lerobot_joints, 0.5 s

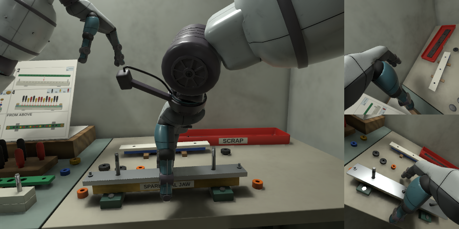R joints 132 34 -117 128 52 -50 79, 560 55 42, -14 5 -99, 82 56 -9, 119, tips 22 -13 152, 34 130 154, 10 142 152. L joints 79 45 -7 119 52 -115 28, 678 360 311, 0 0 -100, -100 0 0, 119, tips 21 13 152, 30 -130 154, 6 -130 154. Torso joints 360. Base. Camera 231 -174 242, 83 53 -17, 53 -85 -3
{"right_j1.pos": 132.0, "right_j2.pos": 33.6, "right_j3.pos": -116.5, "right_j4.pos": 128.0, "right_j5.pos": 51.6, "right_j6.pos": -50.4, "right_j7.pos": 78.5, "right_grip.pos": 100, "right_thumb_x.pos": 21.8, "right_thumb_y.pos": -13.3, "right_thumb_z.pos": 151.8, "right_index_x.pos": 33.6, "right_index_y.pos": 129.6, "right_index_z.pos": 153.6, "right_middle_x.pos": 10.1, "right_middle_y.pos": 142.1, "right_middle_z.pos": 152.0, "left_j1.pos": 79.4, "left_j2.pos": 44.9, "left_j3.pos": -6.9, "left_j4.pos": 119.4, "left_j5.pos": 51.7, "left_j6.pos": -115.0, "left_j7.pos": 27.7, "left_grip.pos": 100, "left_thumb_x.pos": 21.4, "left_thumb_y.pos": 13.5, "left_thumb_z.pos": 151.9, "left_index_x.pos": 29.9, "left_index_y.pos": -129.6, "left_index_z.pos": 153.6, "left_middle_x.pos": 5.8, "left_middle_y.pos": -130.1, "left_middle_z.pos": 154.5, "t1.pos": 359.9, "forward.pos": 0.0, "left.pos": 0.0, "turn_left.pos": 0.0}

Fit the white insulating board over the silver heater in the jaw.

{"right_j1.pos": 132.0, "right_j2.pos": 33.7, "right_j3.pos": -116.5, "right_j4.pos": 128.1, "right_j5.pos": 51.7, "right_j6.pos": -50.3, "right_j7.pos": 78.4, "right_grip.pos": 100, "right_thumb_x.pos": 21.7, "right_thumb_y.pos": -13.7, "right_thumb_z.pos": 152.4, "right_index_x.pos": 33.7, "right_index_y.pos": 129.9, "right_index_z.pos": 154.2, "right_middle_x.pos": 9.1, "right_middle_y.pos": 130.6, "right_middle_z.pos": 154.6, "left_j1.pos": 79.4, "left_j2.pos": 45.0, "left_j3.pos": -6.9, "left_j4.pos": 119.5, "left_j5.pos": 51.7, "left_j6.pos": -115.0, "left_j7.pos": 27.7, "left_grip.pos": 100, "left_thumb_x.pos": 21.4, "left_thumb_y.pos": 13.5, "left_thumb_z.pos": 151.9, "left_index_x.pos": 29.9, "left_index_y.pos": -129.6, "left_index_z.pos": 153.6, "left_middle_x.pos": 5.8, "left_middle_y.pos": -130.1, "left_middle_z.pos": 154.5, "t1.pos": 360.1, "forward.pos": -0.6, "left.pos": -0.2, "turn_left.pos": 0.0}
